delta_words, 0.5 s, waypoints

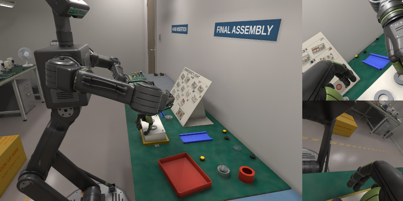R -42 494 846, -6 100 3, -85 -6 52, 37, tips 16 20 124, 24 72 126, 6 73 125, -10 41 66, -21 39 59. L -28 427 1000, 34 92 -20, -91 37 17, 61, tips 15 -9 125, 23 -85 126, 6 -84 125, -10 -40 66, -22 -39 60. Base. Camera 564, 0 37 93, 100 1 0

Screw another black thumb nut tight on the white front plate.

R right 10 down 2 near 23 ccw 1 tipleft 1 close 6t499505499r500500500l500500500 L right 0 open 1t500500500i500500499r500500500l500500500 B500500501
